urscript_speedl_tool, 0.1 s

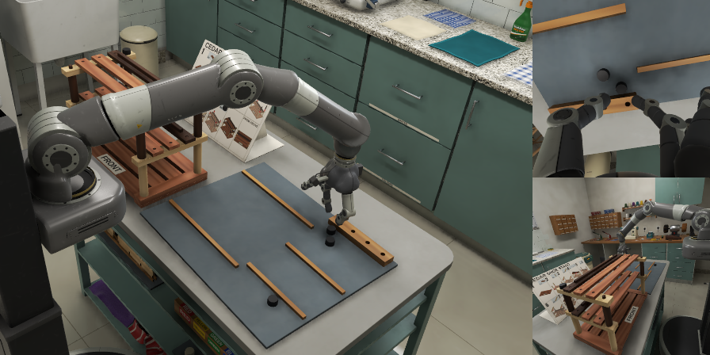R 276 1044 1276, -1 100 -1, -44 0 90, 36, tips 0 -31 176, 30 125 157, 0 28 178, -30 123 159. Base. Camera 1131, 4 59 81, 100 -8 0

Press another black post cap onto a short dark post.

speedl(in_tool([-0.001, 0.001, 0.064, 0.00, 0.00, 0.00]), a=5)
rq_move(195)
set_thumb([0.000, 0.000, 0.000])
set_index([0.000, 0.000, 0.000])
set_middle([0.000, 0.000, 0.000])
set_ring([0.000, 0.000, 0.000])
set_base([0.000, 0.000, 0.00])
